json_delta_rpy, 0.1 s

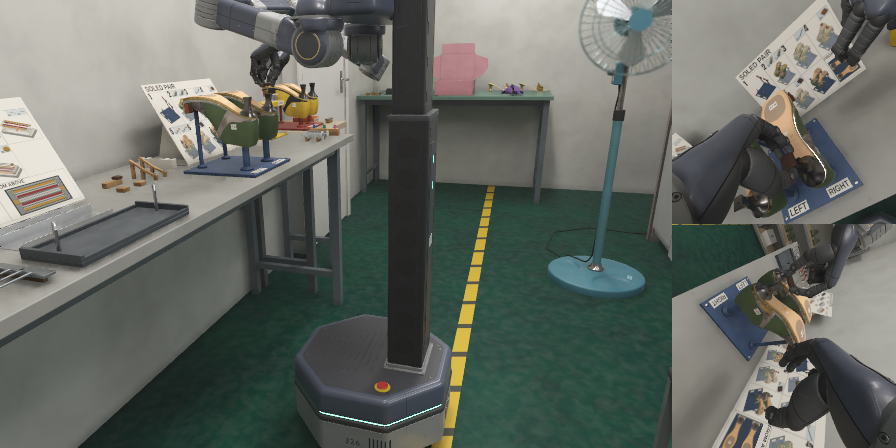R 464 -310 1123, 50 0 -86, -1 100 0, 58, tips 15 10 124, 24 84 125, 7 84 126, -10 40 66, -21 39 59. L 379 -100 1116, 0 0 -100, -100 1 0, 18, tips 16 -30 124, 24 -62 126, 6 -63 125, -10 -43 56, -22 -41 51. Base. Camera -380 1421 1203, 31 -89 -32, -95 -32 -3

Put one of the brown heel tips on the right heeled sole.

{"left": {"position": {"x": 0.0, "y": 0.4, "z": -1.9}, "rotation": {"roll": -0.6, "pitch": -0.3, "yaw": -0.2}, "grip": 0.03}}
